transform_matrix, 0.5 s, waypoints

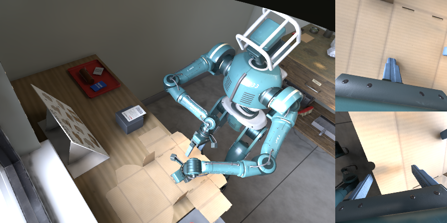R 398 37 867, 33 0 -94, 94 0 33, 100. L 570 93 867, 0 -35 -94, -100 0 0, 0. Base. Camera 1053 438 1957, -48 -47 -74, -77 62 11
right matrix: -0.001 0.945 0.328 0.398 1.000 0.002 -0.003 0.037 -0.003 0.328 -0.945 0.867; gripper: 0.100
left matrix: 0.003 -1.000 0.001 0.570 -0.937 -0.003 -0.349 0.093 0.349 0.000 -0.937 0.867; gripper: 0.000
base: 0.000 0.000 0.000

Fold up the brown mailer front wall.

right matrix: -0.002 0.904 0.427 0.413 1.000 0.002 0.000 0.036 -0.001 0.427 -0.904 0.889
left matrix: 0.008 -1.000 -0.004 0.570 -0.939 -0.006 -0.345 0.093 0.345 0.006 -0.939 0.857
